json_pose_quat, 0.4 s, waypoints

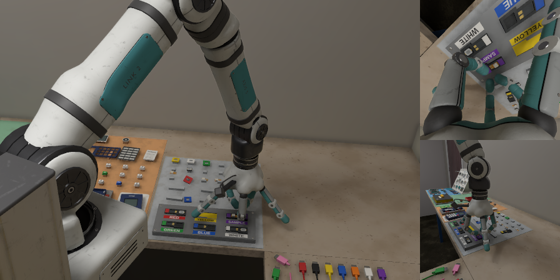R 534 -142 29, 0 0 -100, 91 41 0, 18, tips 0 -17 133, 113 -37 129, 10 14 133, -10 13 133, -110 -36 131. Base. Camera -356 -451 822, 77 35 -53, 44 -90 4
{"arm": {"position": [0.534, -0.142, 0.029], "rotation": [0.000, 0.545, 0.838, -0.001], "gripper": 0.018, "thumb": [0.000, -0.017, 0.133], "index": [0.113, -0.037, 0.129], "middle": [0.010, 0.014, 0.133], "ring": [-0.010, 0.013, 0.133], "little": [-0.110, -0.036, 0.131]}, "base": [0.000, 0.000, 0.000]}

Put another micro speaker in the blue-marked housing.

{"arm": {"position": [0.607, -0.094, 0.030], "rotation": [0.000, 0.518, 0.855, 0.001], "middle": [0.011, 0.014, 0.133], "ring": [-0.009, 0.014, 0.133], "little": [-0.113, -0.036, 0.129]}}
